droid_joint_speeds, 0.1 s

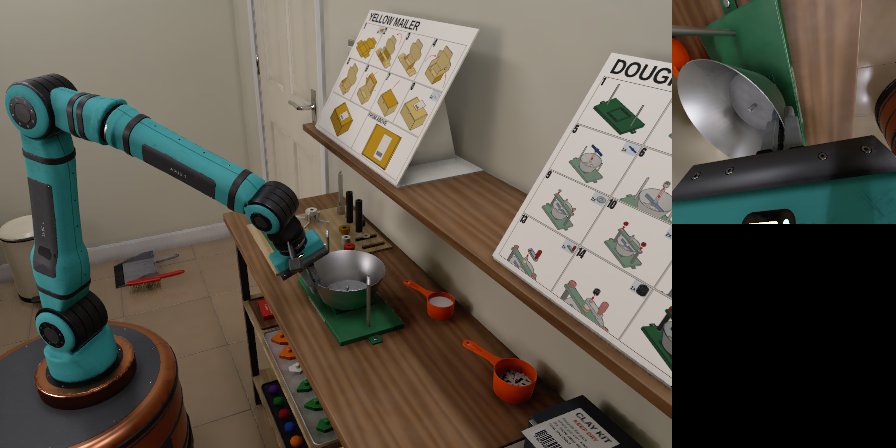R joints 36 6 107 19 52 -142, 653 -363 68, 37 4 -93, -92 -10 -37, 4. Base. Camera 431 -1336 722, 24 86 -45, 96 -28 -2

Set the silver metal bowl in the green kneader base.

[-0.02, 0.01, -0.01, -0.09, 0.02, 0.08, 0.76, 0.000, 0.000, 0.00]
